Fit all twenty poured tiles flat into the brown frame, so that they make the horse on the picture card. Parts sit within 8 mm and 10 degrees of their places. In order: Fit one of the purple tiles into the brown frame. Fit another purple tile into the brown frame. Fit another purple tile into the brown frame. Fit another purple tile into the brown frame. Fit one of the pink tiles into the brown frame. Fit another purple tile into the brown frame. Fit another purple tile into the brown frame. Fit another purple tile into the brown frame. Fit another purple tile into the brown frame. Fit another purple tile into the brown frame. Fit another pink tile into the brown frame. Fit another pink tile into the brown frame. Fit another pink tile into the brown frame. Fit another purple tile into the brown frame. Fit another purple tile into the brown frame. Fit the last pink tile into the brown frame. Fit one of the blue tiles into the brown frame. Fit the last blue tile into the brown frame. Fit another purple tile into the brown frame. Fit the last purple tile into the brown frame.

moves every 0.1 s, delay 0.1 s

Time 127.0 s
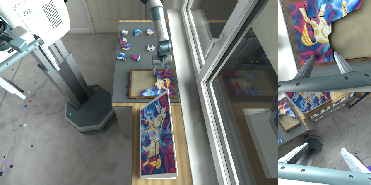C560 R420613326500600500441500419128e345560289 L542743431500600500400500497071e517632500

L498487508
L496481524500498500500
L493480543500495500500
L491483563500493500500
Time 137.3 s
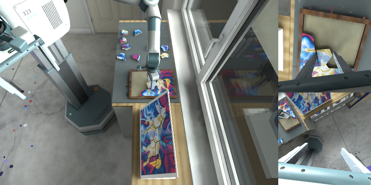C560 R420613326500600500441500419128e345560289 L525743406500600500471500596066e518634481

L490481524
L483480544
L476484564e498485560
L471489576500501500503e494484568
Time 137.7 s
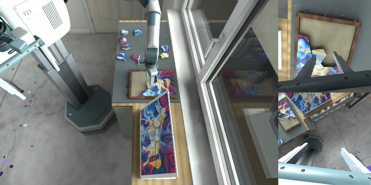C560 R420613326500600500441500419128e345560289 L522738414501600500471500596066e518630488

L468493581
L467494583500501501504
L467495583
L467494583
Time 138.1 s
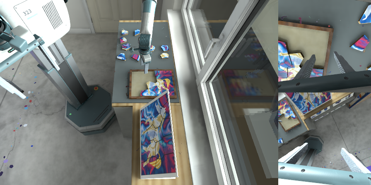C560 R420613327500600500441500419128e345560289 L511735443501600499472501596071e514625518

L467495583501501501500
L466495583
L466497583
L466498583
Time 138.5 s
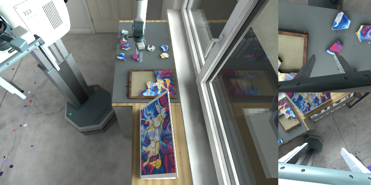C560 R420613327500600500441500419128e345560289 L502734470500600500473500596071e502622542

L467500582
L467501582
L467502582500501500500
L467502583
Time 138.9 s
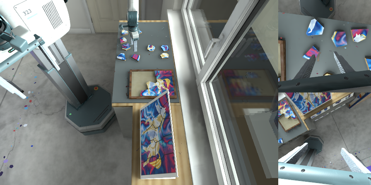C560 R420613327500600500441500419128e345561289 L492734496500600500473500596071e484615564

Re502500500 L466503583e435474547
L467503582e434474541
L467504582
L467504581501501500500
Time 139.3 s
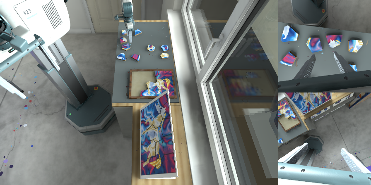C560 R420613327500600500441500419128e345561289 L482736523500600499474501596071e463606578

L468506578
L472509570e462478514
L479513552e479490507
L486514534
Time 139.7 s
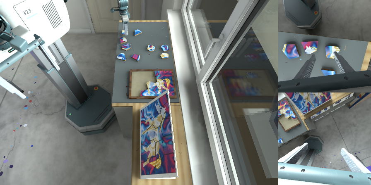C560 R420613327500600500441500419128e345560289 L473739546500600500474500597071e449599584

L493511517
L496506507
hold
hold
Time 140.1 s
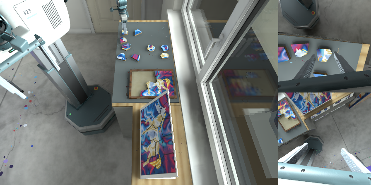C560 R420613327500600500441500419128e345561289 L472742550500600500474500597071e449600584

hold
hold
hold
hold
L499499499
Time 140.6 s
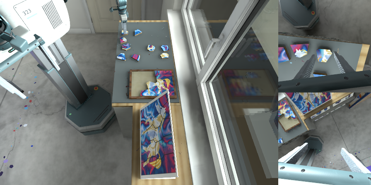C560 R420613327500600500441500419128e345561289 L472742550500600500474500597071e449600584

hold
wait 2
L499505500
L500511500e513506496
L500513501e517508494
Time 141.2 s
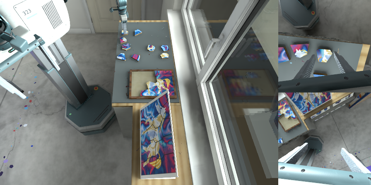C560 R420613327500600500441500419128e345561289 L472743550500600500475500597071e451601583

L500511501e517504494
hold
L498503500500499500460
L498500500500499500460
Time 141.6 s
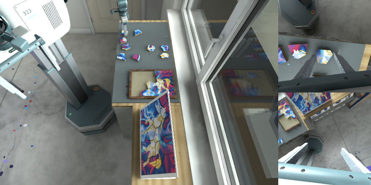C560 R420613327500600500441500419128e345561289 L472746550500600500474500597071e454602582

L498499500500500500460
L498499499500500500490
L499498499500500500490
L500492499500500500490
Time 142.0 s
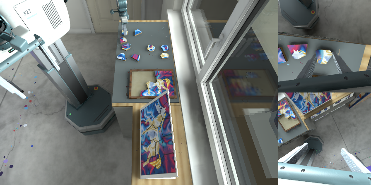C560 R420613327500600500441500419128e345561289 L472746550500600500474500597061e455602582

L501485496500498499500
L506476483500489499500
L513472467500477500500
L521475448500464500500
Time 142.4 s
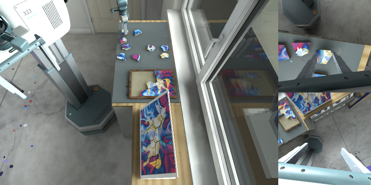C560 R420613327500600500441500419128e345561289 L473741547500600500468500595061e453600582

L528482434500455500500
L532488426500450500500
L534491424499448500500
L534493423499447500500
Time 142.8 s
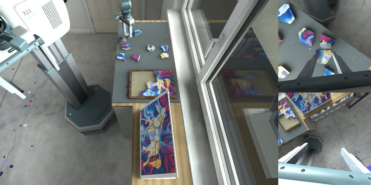C560 R420613327500600500441500419128e345561289 L483736524500600501423499564061e462607579

L533493423499446499500
L532494422500446499500
L532494422500446499500
L533496422500446500500
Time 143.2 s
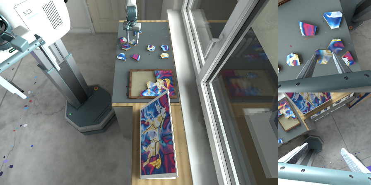C560 R420613327500600500441500419128e345561289 L494734499500600500400500510061e482614565

L533497421499446500500
L533499421499445499500e556514434
L533500421499445499500e551515430
L533501422500446499500
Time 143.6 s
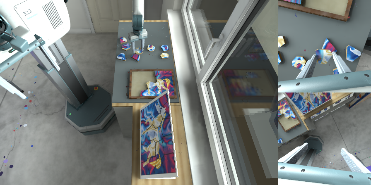C560 R420613327500600500441500419128e345561289 L504734477500600500409500458061e496618550

L533502422500446500500
L532503422500446500500
L533503421499446499500
L533503422499446499500e524518428
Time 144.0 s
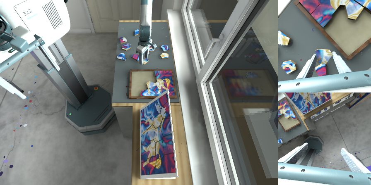C560 R420613326500600500441500419128e345560289 L516735449500600500455500411061e512625523

L532503423499446499500
L531503427499449499500
L527505434500454499500
L521507450500465499500
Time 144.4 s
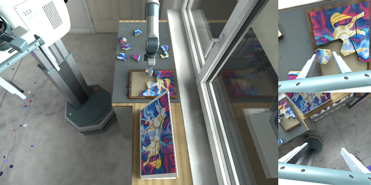C560 R420613326500600500441500419128e345560289 L526737425500600500510500401061e517631501

L513509468500477499500
L507507484499487499500
hold
hold
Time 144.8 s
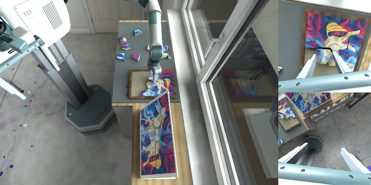C560 R420613326500600500441500419128e345560289 L530739417500600500531500405061e517634493

hold
L499499500
L499499500
hold
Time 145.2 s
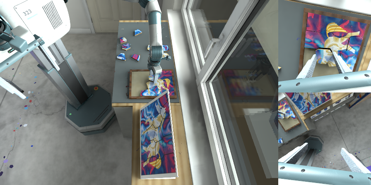C560 R420613326500600500441500419128e345560289 L530740417501600500531499405061e517634493

L499502501
L498504502
L498506502
L499506501
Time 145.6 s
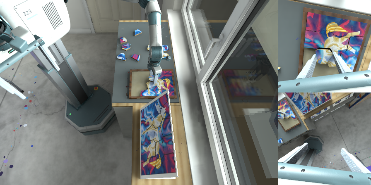C560 R420613326500600500441500419128e345560289 L529741417500600500531500405061e517635493

L500505500
L502503499
L502502498500500500500
L502501498
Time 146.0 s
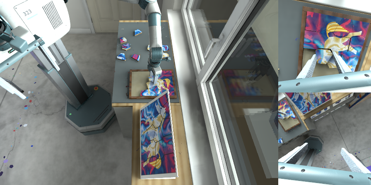C560 R420613326500600500441500419128e345560289 L530742417500600500531500405061e517636492

hold
hold
hold
L499500500500500500510
L499500500500500500509
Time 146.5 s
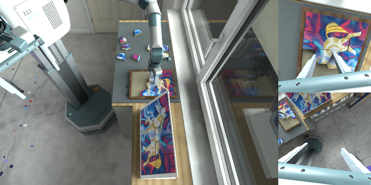C560 R420613326500600500441500419128e345560289 L530743416500600500531500405061e517636491

hold
hold
L499499501
L499494502
L499488506501498500500
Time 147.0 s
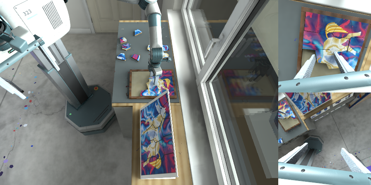C560 R420613326500600500441500419128e345560289 L530743416500600500531500405070e517636491

L499482520500493500500e501488518
L499480537500487500500e499484534
L498483557500480500500
L498486569500476500500
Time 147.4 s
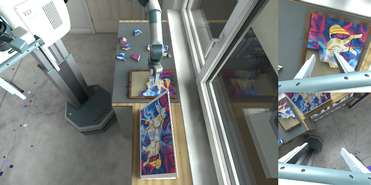C560 R420613326500600500441500419128e345560289 L530738423501600500539500408070e516632501

L498490577500474501500
L499492579500473501500
L498495580500472501500
L498497580500472500500e475486561
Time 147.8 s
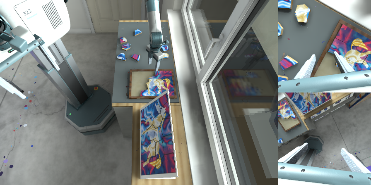C560 R420613327500600500441500419128e345560289 L531735447500600500564499423070e511628523

L498500580500472500500
L498502580501472500500
L498504580500472500500
L497506579500472501500
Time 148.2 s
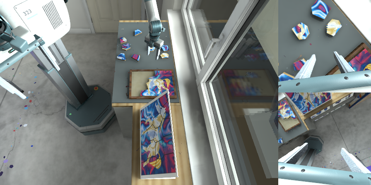C560 R420613327500600500441500419128e345561289 L531735469500600500582499443070e504624538

L498509573500474500500
L498511564500477500500
L498513546501484500500
L499514529501490500500
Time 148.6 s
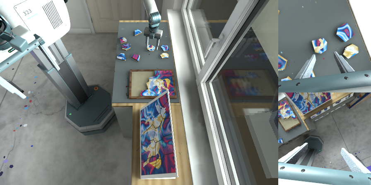C560 R420612327500600500441500419128e345561289 L530738495500600499596500472070e493620554

L499510513
hold
hold
hold
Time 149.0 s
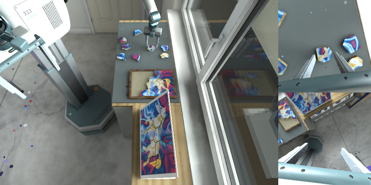C560 R420613327500600500441500419128e345561289 L531742500500600500597500478070e492621555

hold
L498505501
L498511501
L498513501
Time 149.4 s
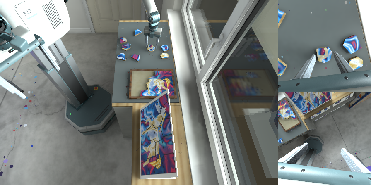C560 R420613327500600500441500419128e345561289 L530743500500600500597500478070e493621554

L498511500
L499506500
L499502500500499500460
L499500500500499500460
